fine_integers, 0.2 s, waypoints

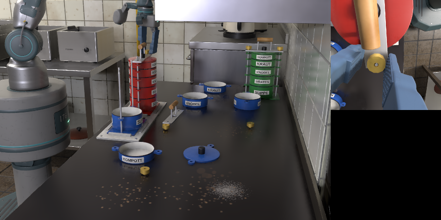R 481 132 238, -6 3 -100, -90 43 7, 33. Base. Camera 770 -1426 505, -12 94 -32, 99 13 0
48067,13211,23806,16599,-26216,-908,3312,0,0,0

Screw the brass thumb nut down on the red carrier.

47877,12441,23787,22939,-20674,-711,3312,2,23,1
